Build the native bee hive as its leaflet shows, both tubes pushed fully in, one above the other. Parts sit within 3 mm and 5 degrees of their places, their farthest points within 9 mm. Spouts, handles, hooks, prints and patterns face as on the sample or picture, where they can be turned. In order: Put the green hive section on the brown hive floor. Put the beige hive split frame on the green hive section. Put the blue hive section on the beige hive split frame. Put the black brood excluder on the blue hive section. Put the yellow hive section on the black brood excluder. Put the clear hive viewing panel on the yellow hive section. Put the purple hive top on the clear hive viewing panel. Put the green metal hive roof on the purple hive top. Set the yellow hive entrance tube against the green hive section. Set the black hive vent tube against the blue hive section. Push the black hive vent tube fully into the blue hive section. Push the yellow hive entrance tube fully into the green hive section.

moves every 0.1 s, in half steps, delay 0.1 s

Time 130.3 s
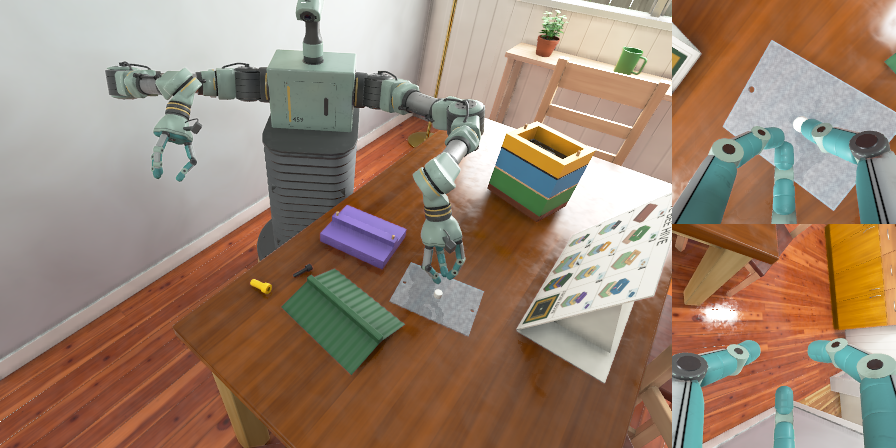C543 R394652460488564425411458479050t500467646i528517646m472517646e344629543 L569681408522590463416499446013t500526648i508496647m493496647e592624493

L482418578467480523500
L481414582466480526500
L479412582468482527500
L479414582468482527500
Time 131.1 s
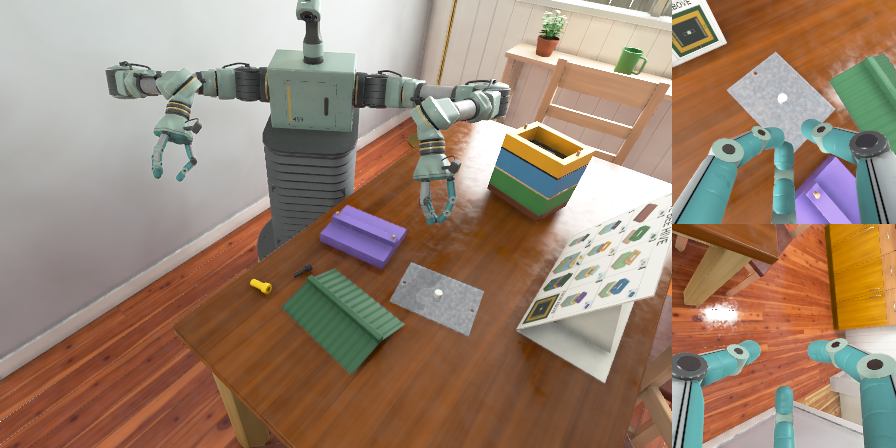C543 R394652460488564425411458479050t500467646i528517646m472517646e344629543 L563655432509577436434456438013t500526648i508496647m493496647e612621515

L480418578473486531500
L482428568476488526500
L487442557481490521500
L490460538488494514500
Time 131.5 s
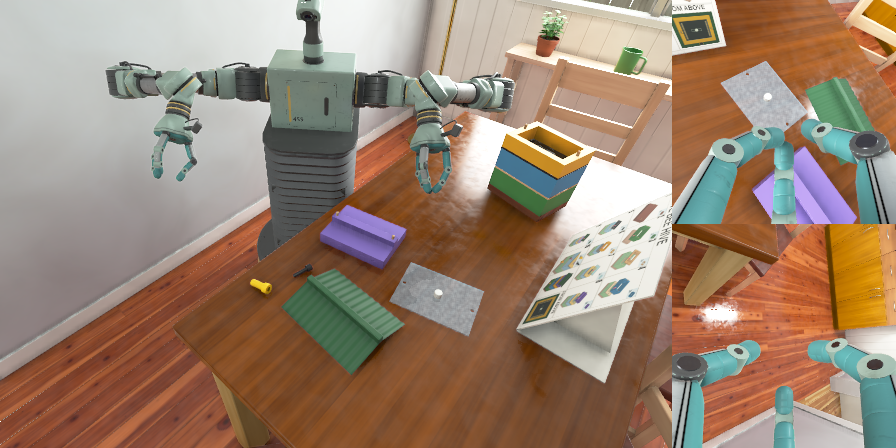C543 R394652460488564425411458479050t500467646i528517646m472517646e344629543 L559642443502567426448438442013t500526648i508496647m493496647e616621522

L495476521
hold
hold
hold
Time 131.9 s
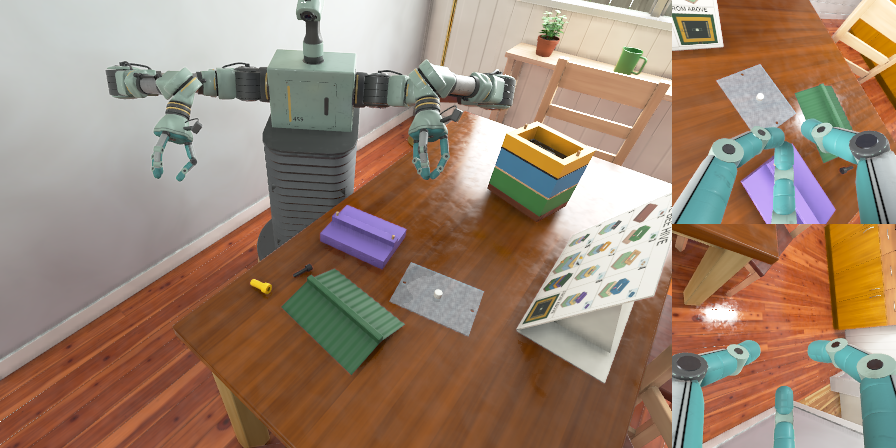C543 R394652460488564425411458479050t500467646i528517646m472517646e344629543 L558639447501564423452433443013t500526648i508496647m493496647e617621524

hold
B504497500
B514489500
B527479499
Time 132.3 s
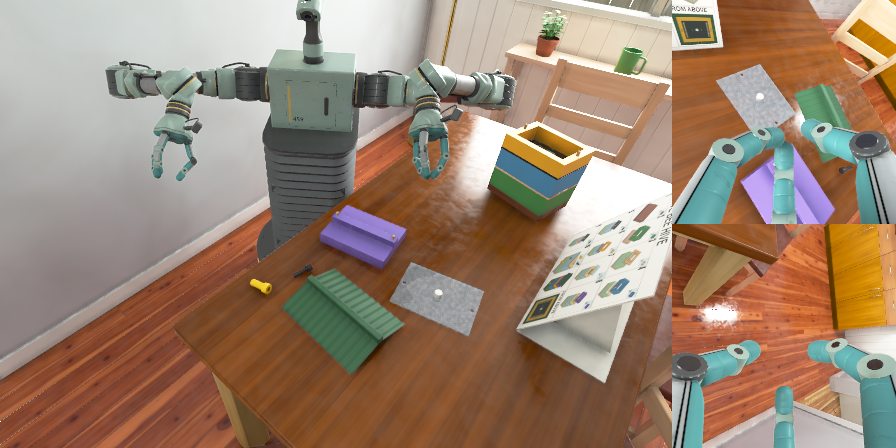C543 R393651459487564424412458479050t500467646i528517646m472517646e343629541 L558638446500564423452433444013t500526648i508496647m493496647e615621522

B537470499
B544465499
B546463499
B544465499
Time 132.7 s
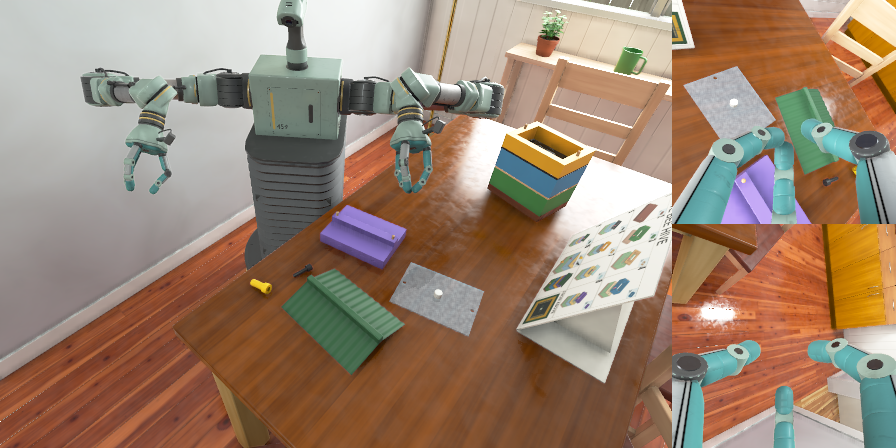C543 R376653441487565425411459479050t500467646i528517646m472517646e328629525 L541639428501565424451434443013t500526648i508496647m493496647e600621505

L506496509 B537470499
B527478499
B514488500
hold
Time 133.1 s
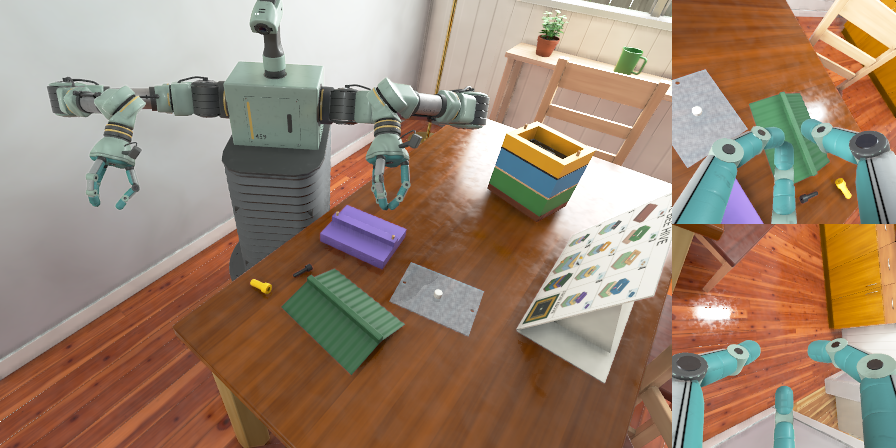C543 R365653430487565425411459479050t500467646i528517646m472517646e317628514 L529639417501565424451434443013t500526648i508496647m493496647e590621494

hold
hold
hold
hold
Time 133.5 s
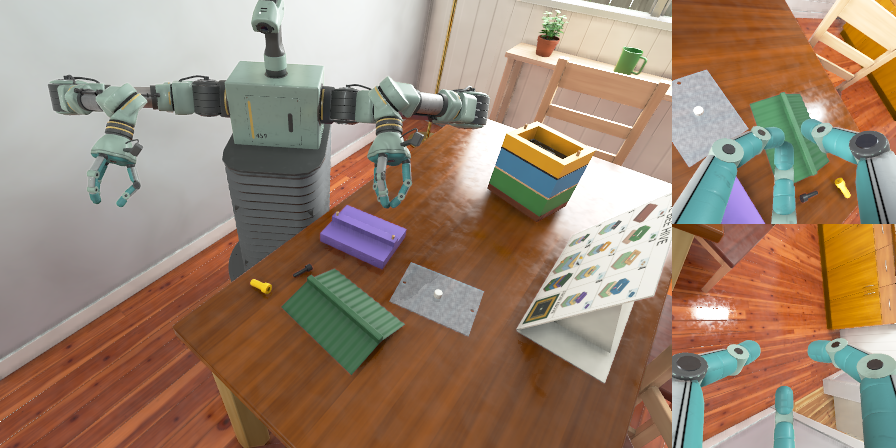C543 R367652432487564424411458480050t500467646i528517646m472517646e317629514 L531638418500564423452433444013t500526648i508496647m493496647e590621495

hold
hold
hold
hold
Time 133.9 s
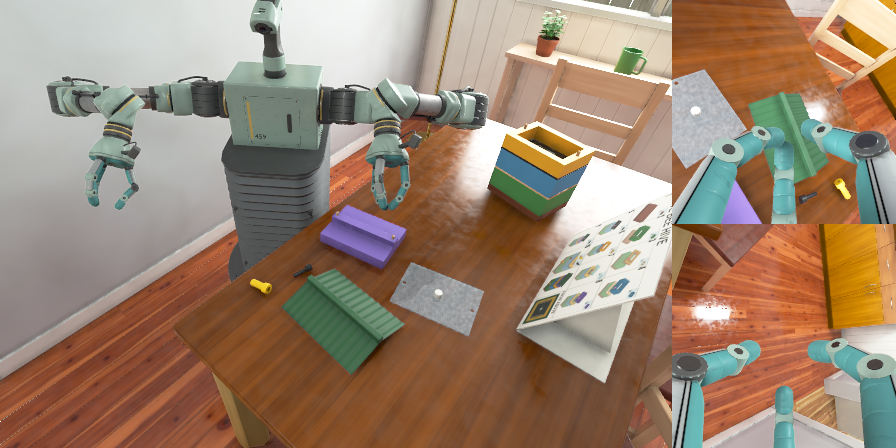C543 R366652431487564425411458479050t500467646i528517646m472517646e317629514 L531639418500564424451433444013t500526648i508496647m493496647e590621494

hold
hold
L512512496506500499500t500494499i510494500m489494500
L527530492516500497500t500498499i514491500m485491500
L548556482528498498500
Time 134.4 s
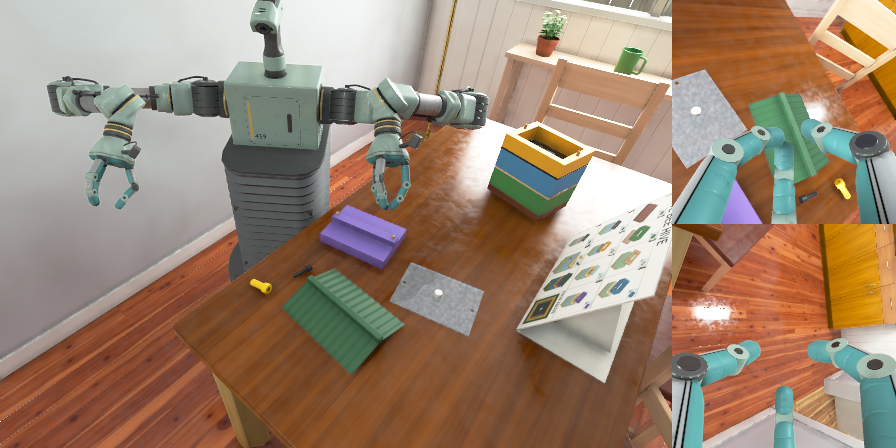C543 R366652431487564425411458479050t500467646i528517646m472517646e317629514 L531639417501565424451434443017t500524647i511494647m489494647e590622494

L565574473538496496500i508495500m492495500
L576588468546496495500
L582596467550496494500t500501500
L582598467552498494500
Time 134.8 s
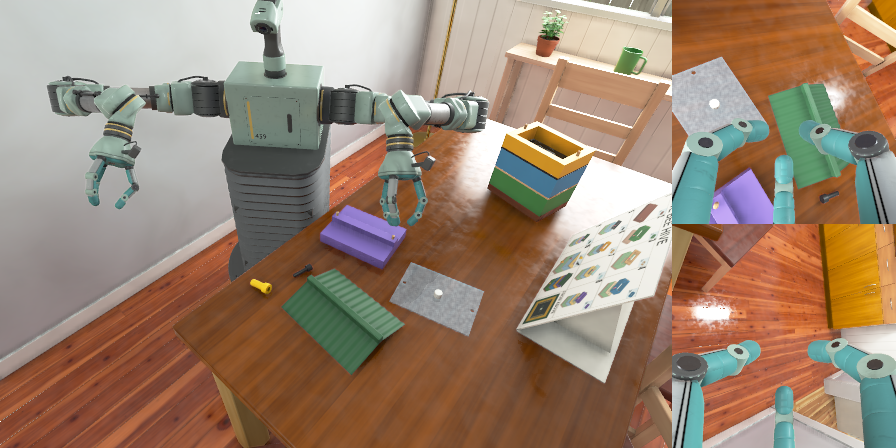C543 R366652431487564425411458479050t500467646i528517646m472517646e317629514 L541652413503580439451449430033t500524647i521488647m479488647e590625493

L582598467551498492500
L582600467551498492500
L582600467551496492500
L578602467551496492500
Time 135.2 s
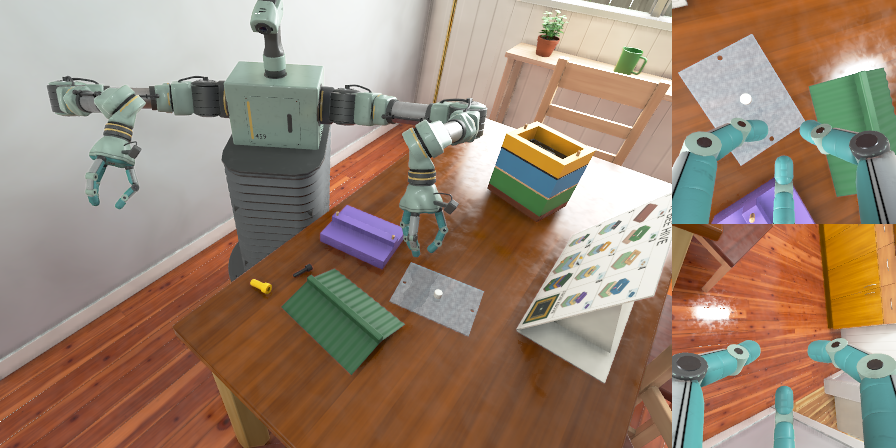C543 R366652431487564425411458479050t500467646i528517646m472517646e317629514 L555669408507593465450473418034t500525647i522487647m478487647e586626487

L570600471547496492500
L555592477538498494500
L538576486526498496500
L521550493
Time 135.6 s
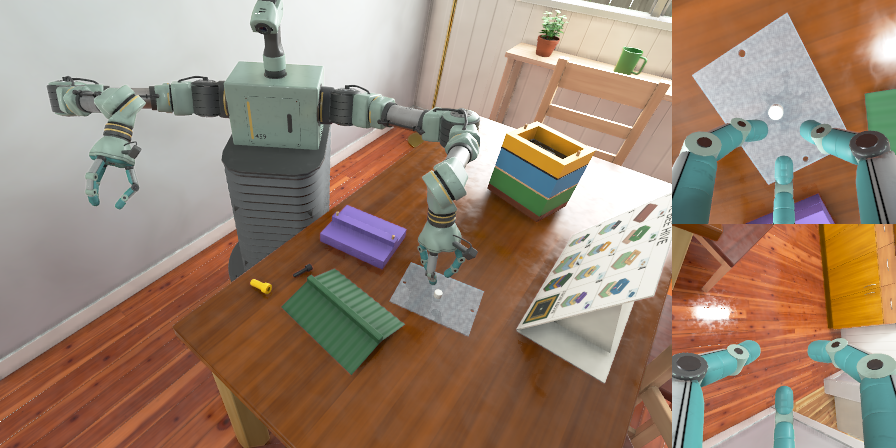C543 R366652431487564425411458479050t500467646i528517646m472517646e317629514 L565685404511599490451496413034t500525647i522487647m478487647e579629477

hold
hold
hold
hold
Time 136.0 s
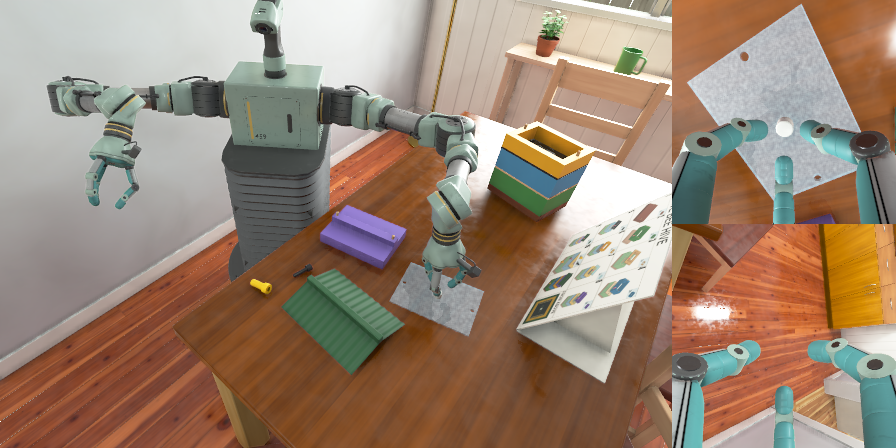C543 R366652431487564425411458480050t500467646i528517646m472517646e317629514 L567690403512599493451500413034t500525647i522487647m478487647e578630476

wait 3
L498496502
hold
hold
L500508500
L502520502
L502530502
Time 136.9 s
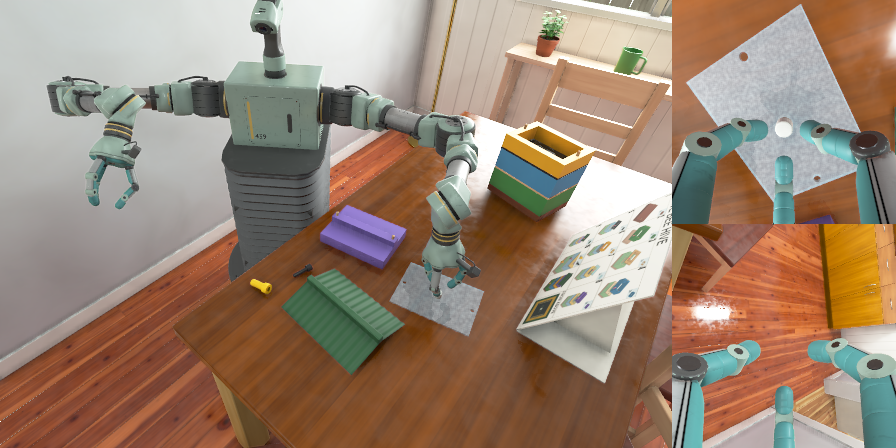C543 R366652431487564425411458479050t500467646i528517646m472517646e317629514 L567691403512599493451500413034t500525647i522487647m478487647e578631475

L502532502
L502530500
L502526502
L502516500
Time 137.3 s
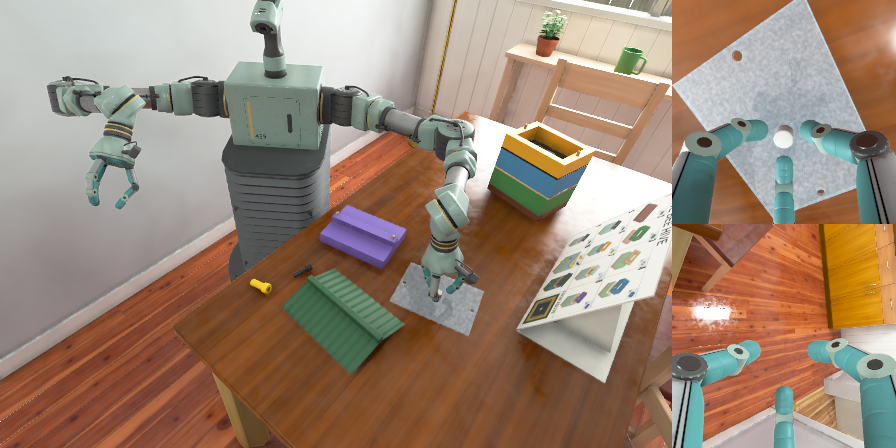C543 R366652431487564425411458479050t500467646i528517646m472517646e317629514 L568696403512599493452500413034t500525647i522487647m478487647e579633475

hold
hold
hold
Lt500491500i492505500m507504500
Lt500495499i497502499m503502499
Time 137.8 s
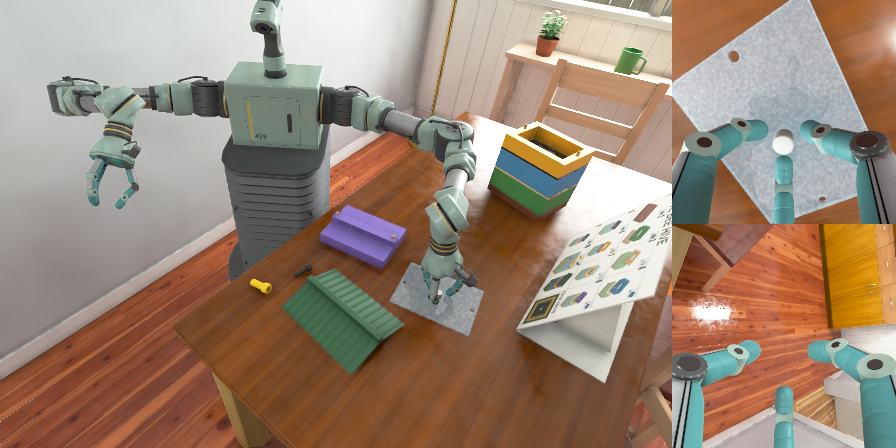C543 R366652431487564425411458479050t500467646i528517646m472517646e317629514 L568697403512599493452500413034t500525647i522487647m479487647e579634475

Lt500491496i489507495m511506495
Lt500485493i480511489m519512490
Lt500480490i476514484m524514485
Lt500486494i482510490m518510490
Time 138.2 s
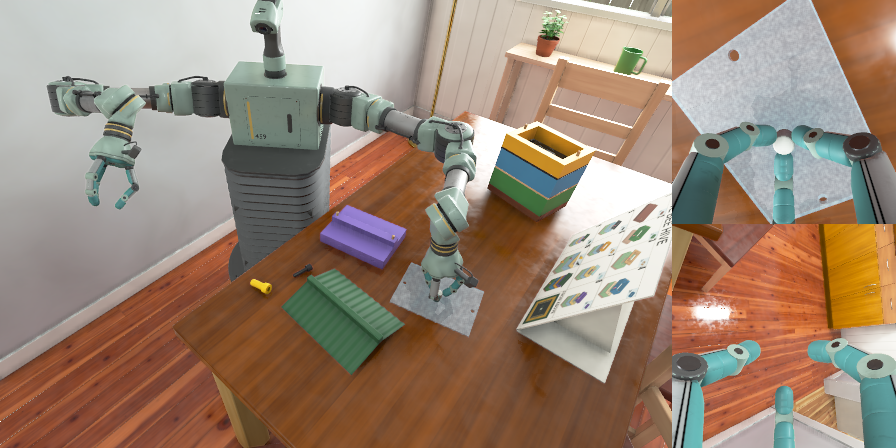C543 R366652431487564425411458479050t500467646i528517646m472517646e317629514 L568698403512599493451500413014t500515644i513493644m487493644e579634475

Li483509490
Li482510489
Lt500486493m519511489
Li481510488m519511488
Lt500486492
Lt500485492i480510487m520511487
hold
Li479511487
L498496502
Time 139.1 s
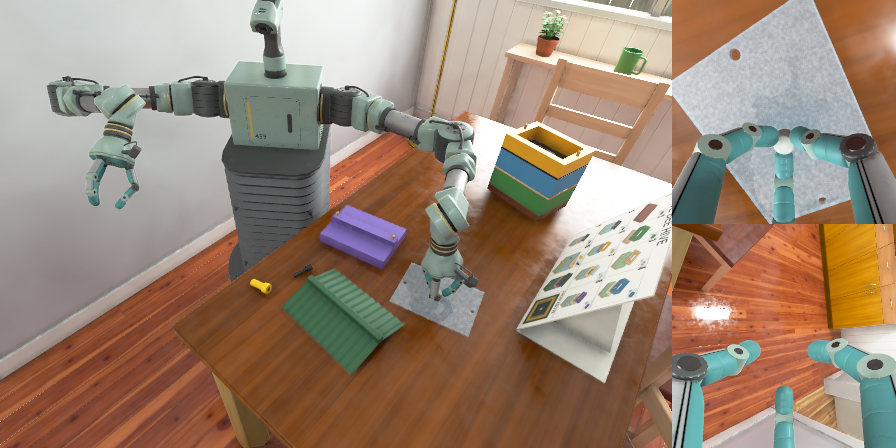C543 R366652431487564425411458479050t500467646i528517646m472517646e317629514 L568698403512599493452500413013t500515645i512493644m487492644e579634475

L498486502
L498472502m521512486
L498450502
L498428502
L500400502
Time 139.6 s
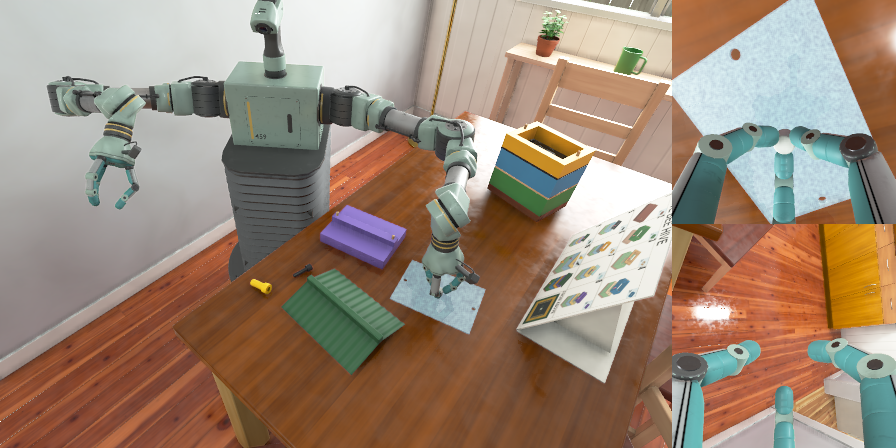C543 R366652431487564425411458479050t500467646i528517646m472517646e317629514 L568692403512599493451500413013t500515645i512493644m487493644e578631475

L500380502
L501368504
L498362502
L498360502
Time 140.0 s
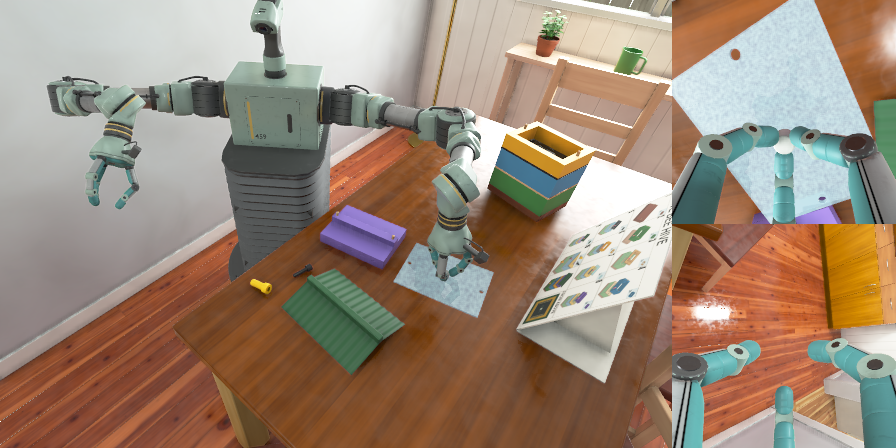C543 R366652431487564425411458480050t500467646i528517646m472517646e317629514 L568673403512599493451500413013t500515645i512493644m487493644e577621476

L498360502
L498360502
L499360504
L499362504
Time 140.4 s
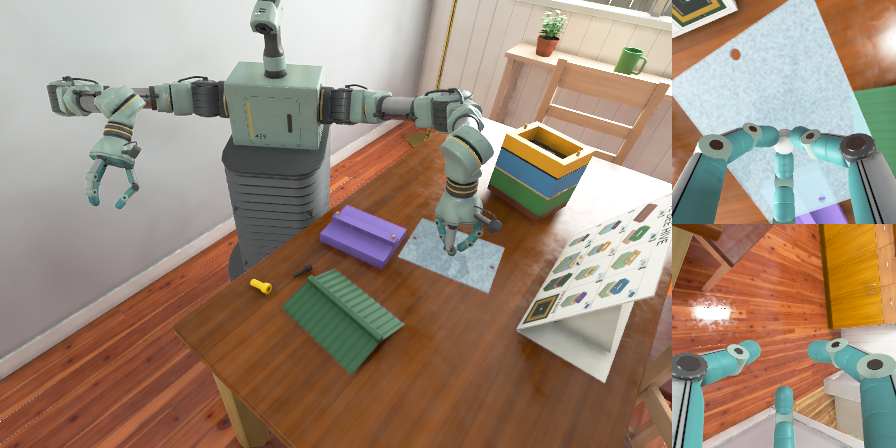C543 R366652431487564425411458480050t500467646i528517646m472517646e317629514 L568651403511599493451500413013t500515645i512493644m487493644e571609475

L499370504
L498390502
L498414502
L498444502
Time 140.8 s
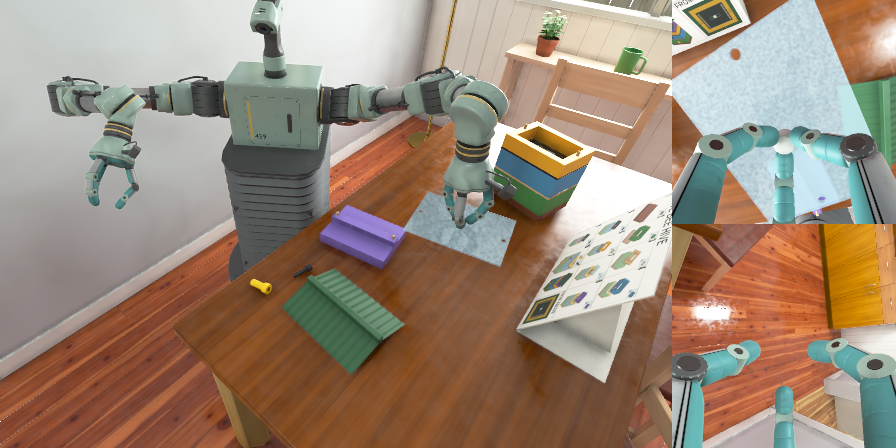C543 R366652431487564425411458480050t500467646i528517646m472517646e317629514 L568633403511599493451500413013t500515645i512493644m487493644e562598473

hold
hold
hold
hold
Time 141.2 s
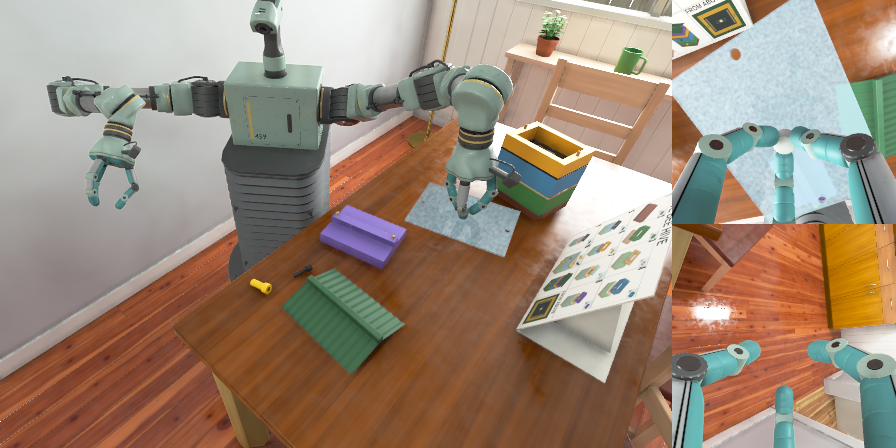C543 R366652431487564425411458479050t500467646i528517646m472517646e317629514 L568630403512599493451500413013t500515645i512493644m487493644e560596473

hold
hold
L501498504
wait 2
L501498504 B498502502
B492508509
L501498506 B482518518
B472527528
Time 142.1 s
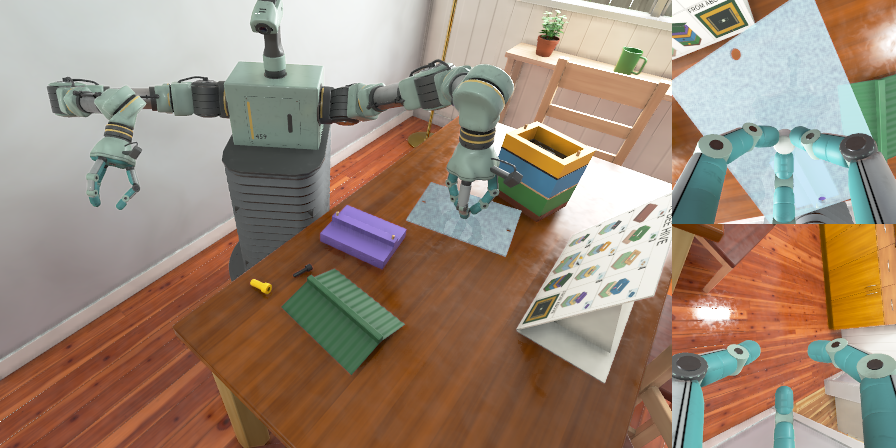C543 R369653431489565425412459478050t500467646i528517646m472517646e321629514 L571630406512599494453501412013t500515645i512493644m487493644e565596479

B463534535
B457540542
B453544546
Lt500484491i479510487 B452545548
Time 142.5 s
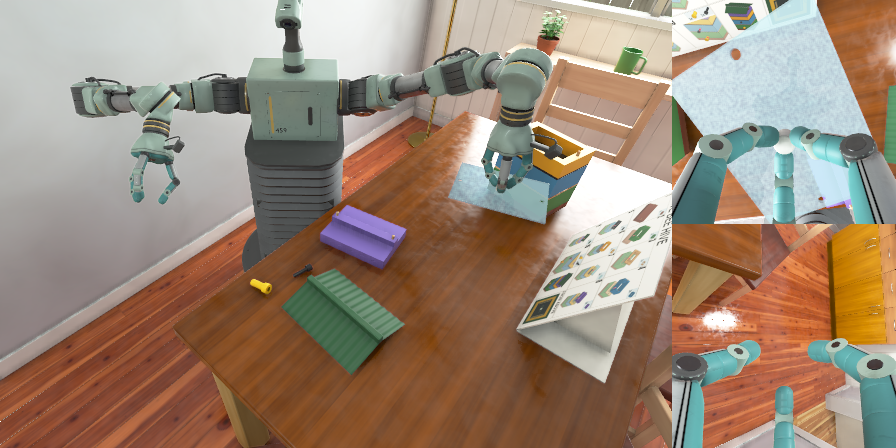C543 R399652438497564423415458469050t500467646i528517646m472517646e343628515 L603630435512599495463500407013t500515645i512493644m487493644e590596508

B453543546
B456541544
B460537539
B467531532
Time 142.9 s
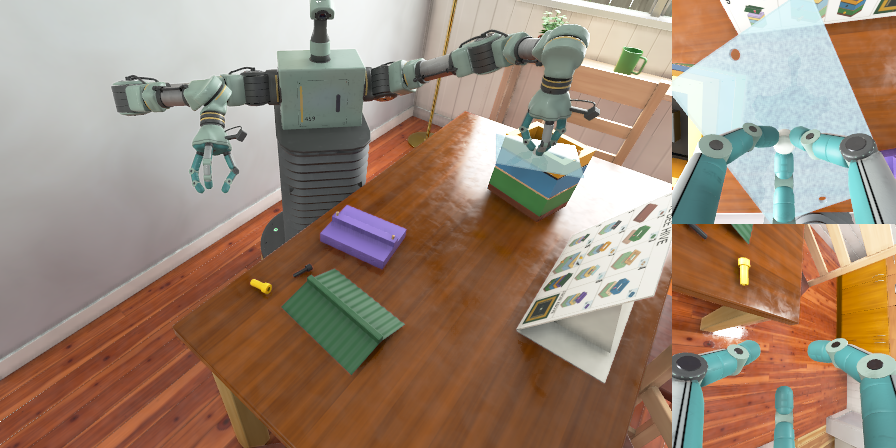C543 R434652450506564424419458458050t500467646i528517646m472517646e367629518 L636630473513599496475500403013t500514645i512493645m487492644e612596542

B476522524
B487513515
L491496495502500498500
hold
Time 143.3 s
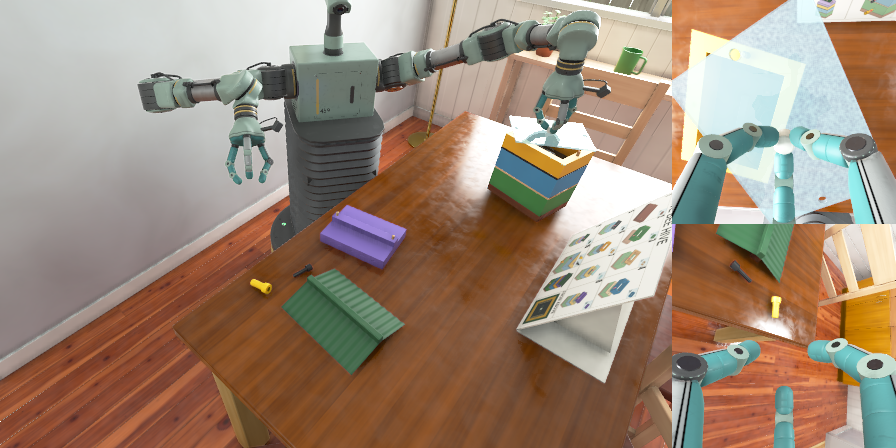C543 R449652457511564424422458453050t500467646i528517646m472517646e376629520 L649630493513599497481499402013t500514645i512493645m487492644e619596555

hold
hold
hold
hold
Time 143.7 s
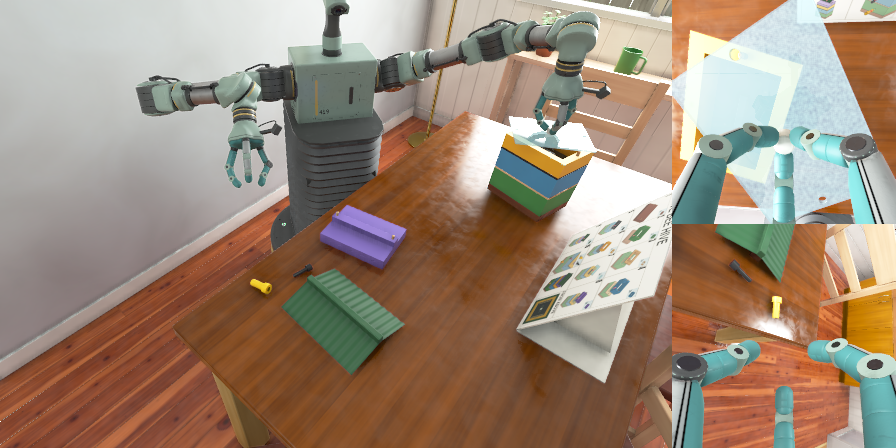C543 R448652455511565424422459453050t500467646i528517646m472517646e375629520 L648630491514599498481500402013t500514645i512493645m487492644e619596556

hold
hold
hold
hold
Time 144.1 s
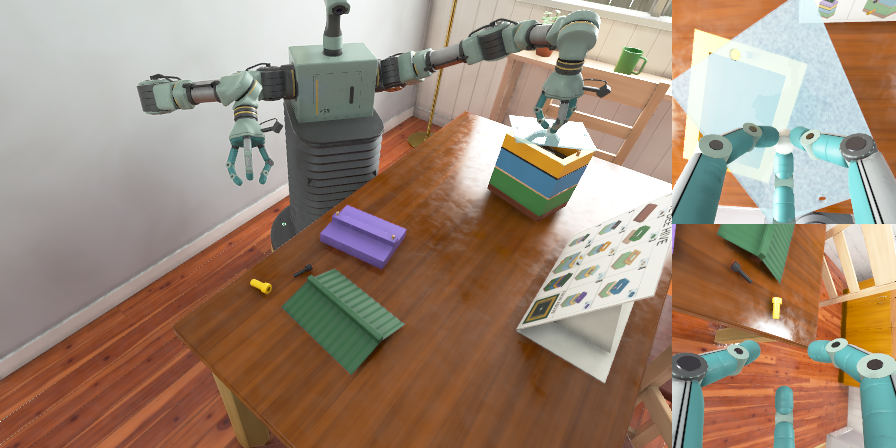C543 R448652456511564424422458453050t500467646i528517646m472517646e376629520 L648630491514599498481500402013t500514645i512493645m487492644e619596556

hold
L504498510500506500500
L508500513500516500500
L514504522500528500500
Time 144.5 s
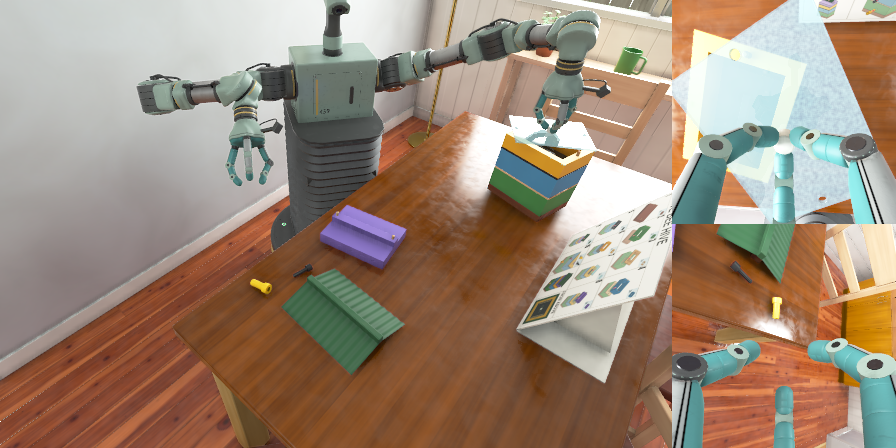C543 R448652456511564424422458453050t500467646i528517646m472517646e376629520 L649630492514599498480500402013t500514645i512493645m487492644e620596557

L519506527500536500500
L522506533500544502500
L526508534498548502500
L526508536500550502500
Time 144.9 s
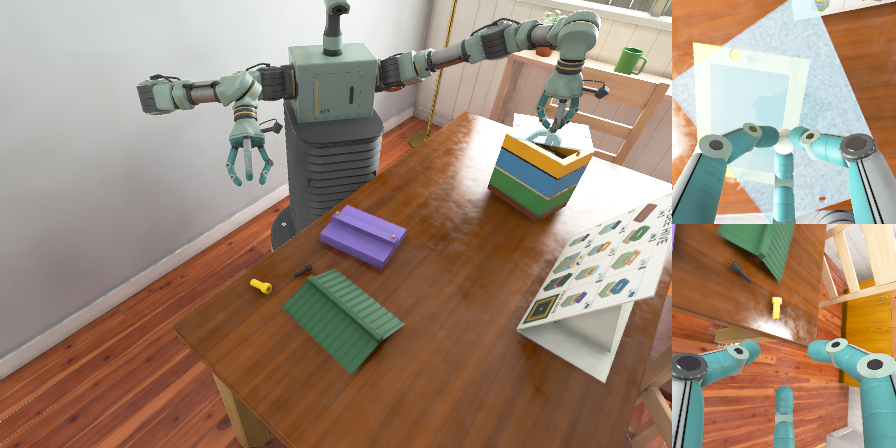C543 R448652456511564424422458453050t500467646i528517646m472517646e376629520 L652631495513599495461500408013t500514645i512493645m487492644e624597562

L526510536500550502500
L526510534500550500500
L524510535500550500500
L523512533500550500500t500485492i479510487m522511486
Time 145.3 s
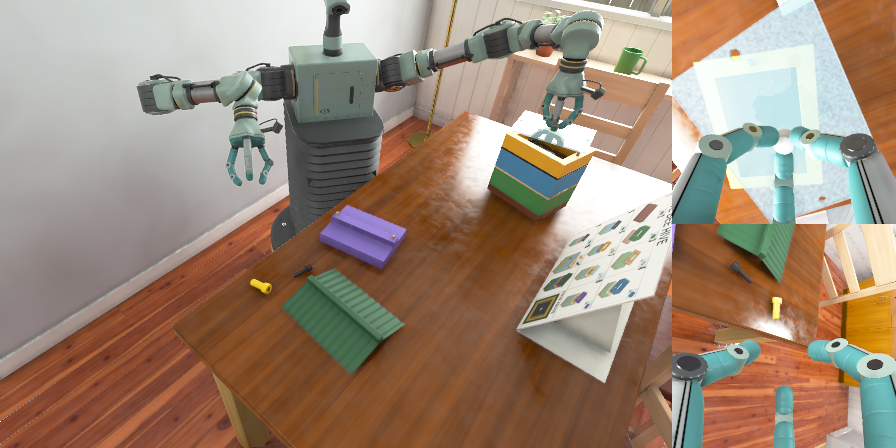C543 R448652456511564424422458453050t500467646i528517646m472517646e376629520 L656634501510599492437500422013t500514645i512493645m487492644e628599569

L521514531500546502500
L519516527500538502500
L514518522500528500500
L508514515
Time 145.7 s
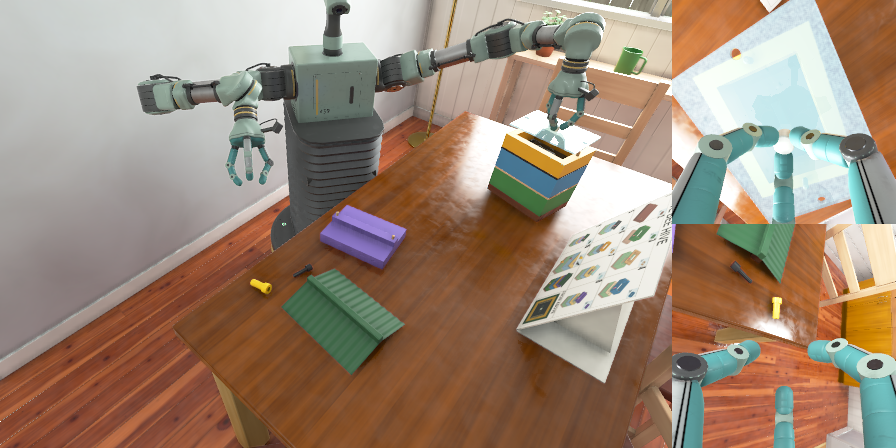C543 R448652456511564424422458453050t500467646i528517646m472517646e376629520 L660636505507599490420500440013t500514645i512493645m487492644e631601573

L504506510500508500500
hold
hold
hold
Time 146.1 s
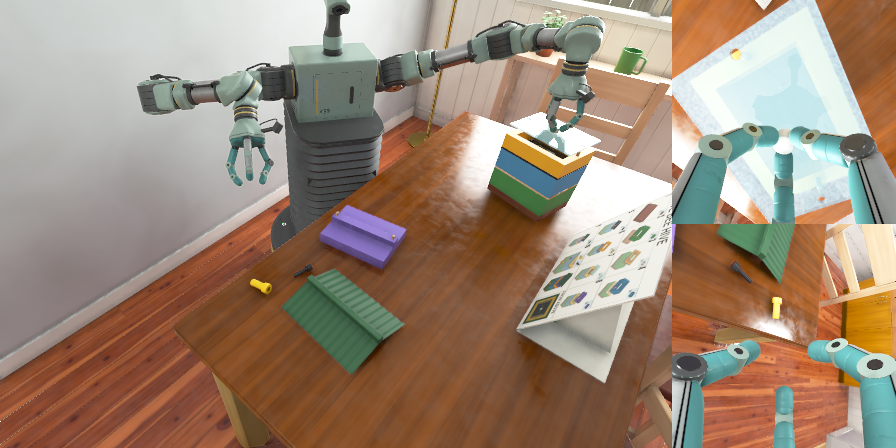C543 R448652456511564424422458453050t500467646i528517646m472517646e376629520 L661638506507599490417500444013t500514645i512493645m487492644e632602574

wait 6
L496502501
L496506501
L496510501
L498510500
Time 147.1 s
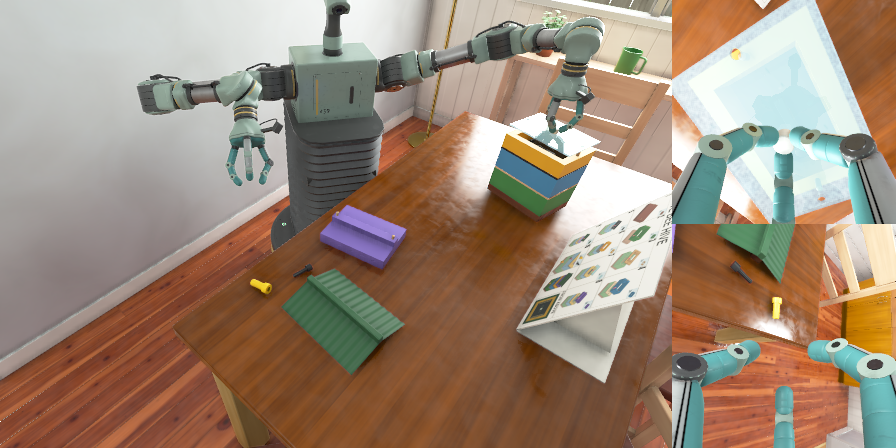C543 R448652456511564424422458453050t500467646i528517646m472517646e376629520 L660639506506599490417500444013t500514645i512493645m487492644e632603575

L498512500
L498512502
L498512502
L498512502
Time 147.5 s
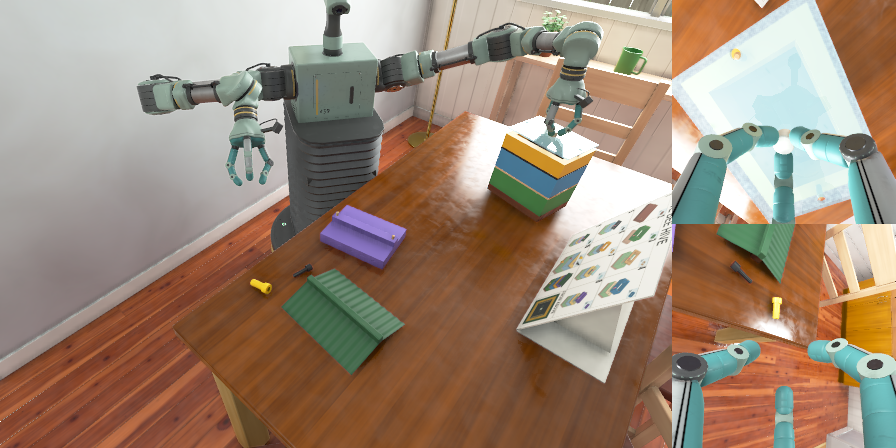C543 R448652456511564424422458453050t500467646i528517646m472517646e376629520 L660642506506599490417500444013t500514645i512493645m487492644e633604575

L496512503
L496512503
L498512502
L498510502
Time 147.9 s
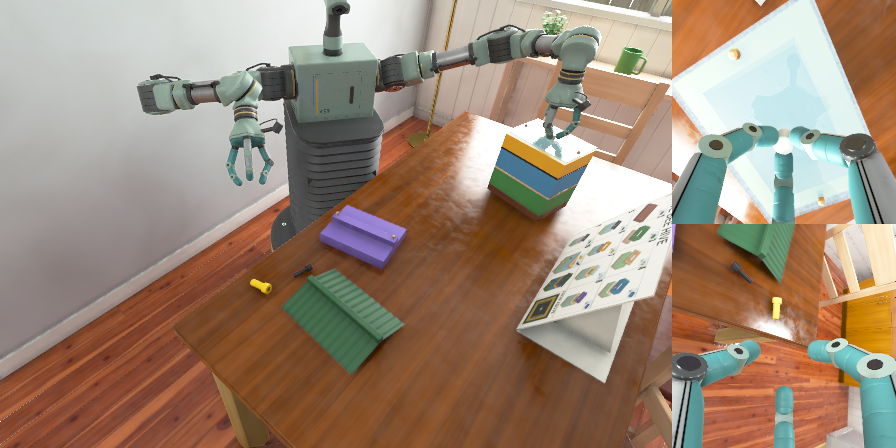C543 R448652456511564424422458453050t500467646i528517646m472517646e376629520 L660644506507599490417500444013t500514645i512493645m487492644e634606576

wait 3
L498498502t500490495i485506492m515508491
Lt500498499i496502498m504502498
Lt500501500i501500500m499500500
Lt500502500i502499500m498499500
L498498502500500498500t500503500i502498500m497498500
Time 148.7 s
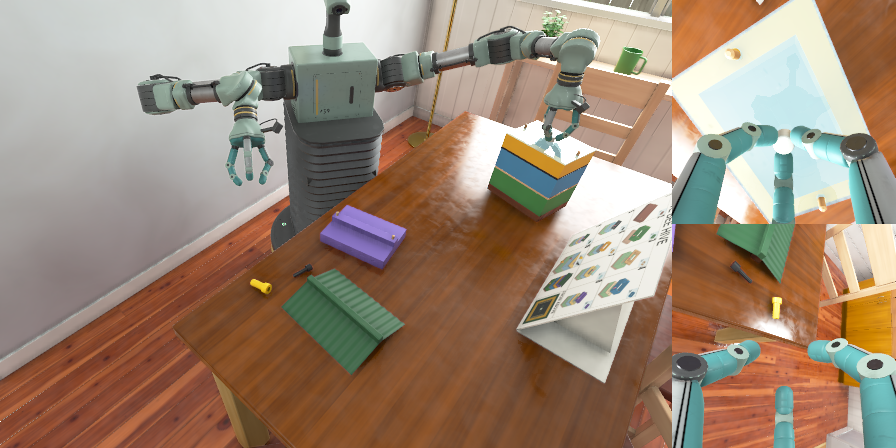C543 R448652456511564424422458453050t500467646i528517646m472517646e376629520 L660645506507599490417500444017t500516645i514492645m485491645e634607576

Lt500506500i505497500m495497500
Lt500515501i514491501m486492501
Lt500516501i514492501m487493501
Lt500512501m489494501
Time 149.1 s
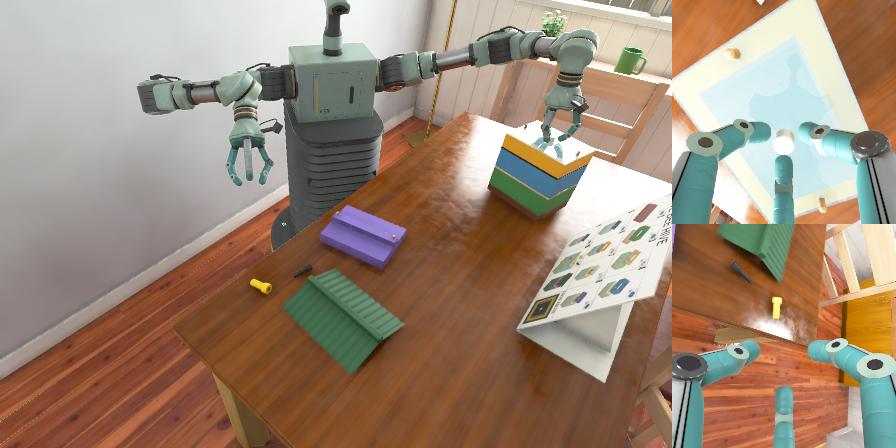C543 R448652456511564424422458453050t500467646i528517646m472517646e376629520 L660645506507599490417500444042t500529646i525486646m476486645e634607576

Li506497501m492496502
Lm494497502
Lm494497501
Lm494497501
hold
L500498502m495498502
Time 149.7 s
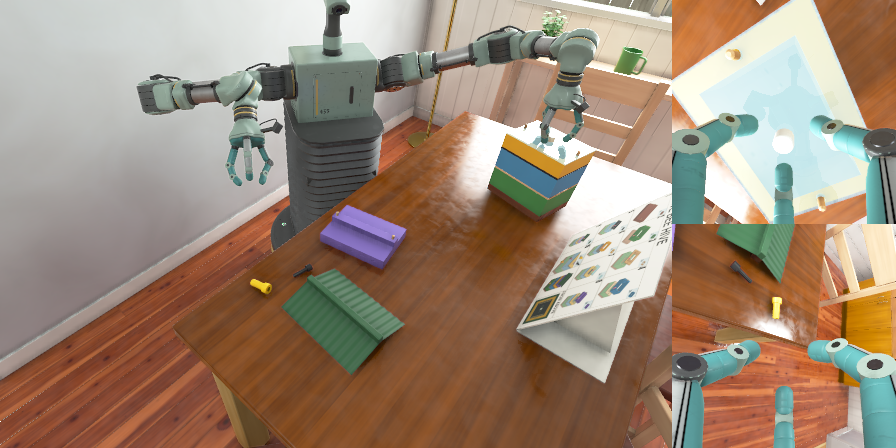C543 R448652456511564424422458453050t500467646i528517646m472517646e376629520 L660645506507599490417500444054t500535646i530483647m470482646e634606576

Lm495498502
L498494502
L499488504
L492476503
L477462498498498500500m499500500
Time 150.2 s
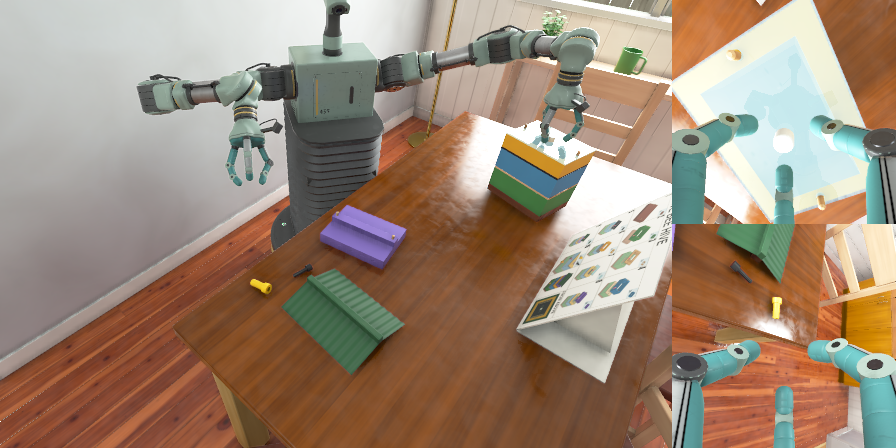C543 R448652456511564424422458453050t500467646i528517646m472517646e376629520 L660644506507599490417500444057t500535646i530483647m466481648e634606576

L452456490498496500500m503501499
L417472475500492500500
L387490463500490500500m503501499
L367508454500490500500
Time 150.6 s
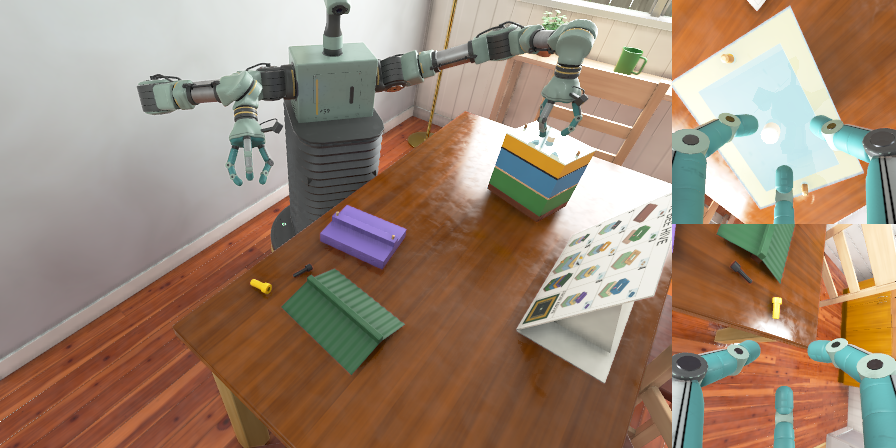C543 R448652456511564424422458453050t500467646i528517646m472517646e376629520 L652639504507599489419500442055t500535646i531483647m468481647e632603574

L361516453500488498500
L359518452500488498500
L359518452500488500500
L359518452498488500500
